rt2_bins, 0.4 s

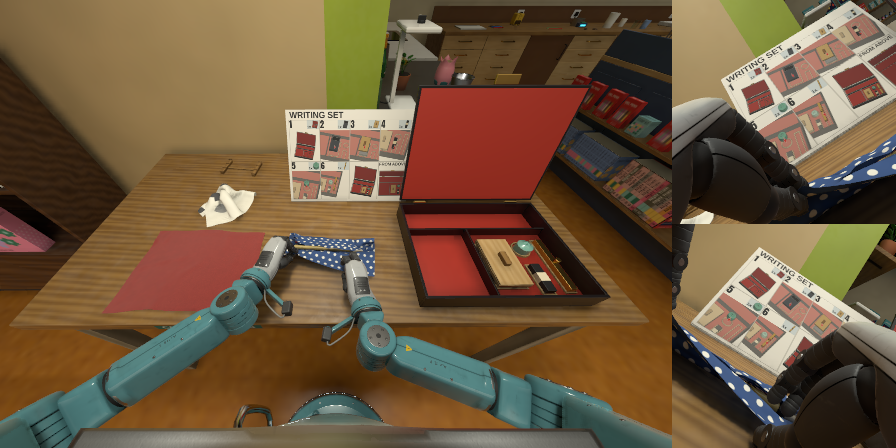R 454 -25 825, 63 20 -75, 77 -5 64, 20, tips 15 29 125, 21 64 125, 4 64 126. L 497 119 851, 58 -28 -76, -79 5 -62, 0, tips 13 -38 125, 22 -47 124, 5 -48 125. Base. Head 0 49. Camera 145 0 1363, 66 0 -75, 0 -100 0

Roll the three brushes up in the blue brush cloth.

0 143 125 129 128 128 128 203 128 128 128 128 128 128 128 128 128 128 128 128 128 128 128 255 128 128 128 128 128 128 128 128 128 128 128 128 128 128
